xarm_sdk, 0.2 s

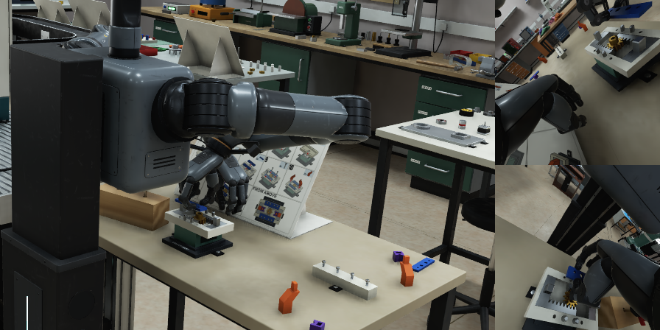R 260 -17 107, -1 2 -100, -98 18 1, 8, tips 17 29 107, 25 61 109, 6 45 63, -14 42 56. L 445 61 46, 0 0 -100, 9 100 0, 19, tips 17 -29 123, 25 -64 125, 6 -64 125, -13 -41 67. Base. Camera -892 -1221 734, 71 64 -29, 69 -72 8
right.set_servo_cartesian([260.3, -17.2, 107.1, 179.4, 0.9, -100.2])
right.set_gripper_position(68)
right.move_thumb(16.5, 29.0, 107.5)
right.move_index(25.2, 61.2, 109.2)
right.move_middle(5.6, 44.9, 62.9)
right.move_ring(-13.5, 42.5, 56.4)
left.set_servo_cartesian([444.7, 60.9, 45.6, 179.7, 0.0, 175.0])
left.set_gripper_position(164)
left.move_thumb(16.9, -29.2, 123.3)
left.move_index(25.1, -64.0, 124.7)
left.move_middle(5.6, -64.4, 124.9)
left.move_ring(-13.1, -40.5, 66.5)
base.move(0.0, 0.0, 0.0)

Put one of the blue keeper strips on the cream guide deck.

right.set_servo_cartesian([259.1, -16.9, 92.0, 179.4, 0.9, -99.4])
right.set_gripper_position(0)
right.move_thumb(19.3, 44.1, 100.8)
right.move_index(24.3, 45.5, 99.8)
right.move_middle(5.6, 45.0, 62.8)
right.move_ring(-13.4, 42.5, 56.3)
left.set_servo_cartesian([444.7, 60.3, 45.6, 179.8, 0.0, 175.0])
left.set_gripper_position(168)
left.move_thumb(17.0, -28.8, 123.1)
left.move_index(24.7, -64.6, 124.7)
left.move_middle(5.6, -64.3, 125.0)
left.move_ring(-13.3, -40.7, 66.6)
